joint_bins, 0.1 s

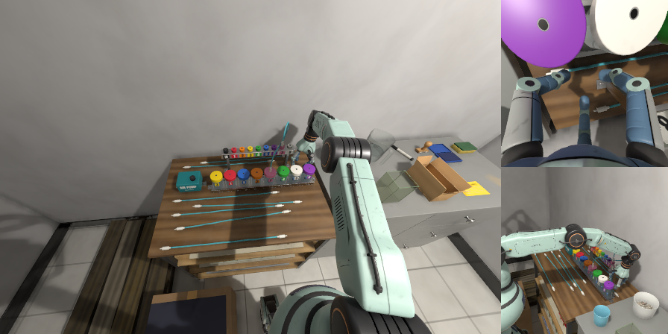R joints 14 70 39 10 76 -70, 633 -119 854, -14 19 -97, 61 79 7, 50, tips 0 -33 147, 29 17 147, -28 16 146. Torso joints 304. Base. Head -6 50. Camera 47 202 1552, 64 -7 -77, -11 -99 0

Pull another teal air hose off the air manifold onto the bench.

127 128 133 128 123 128 89 128 128 128 128 128 128 128 128 128 128 128 128 128 128 128
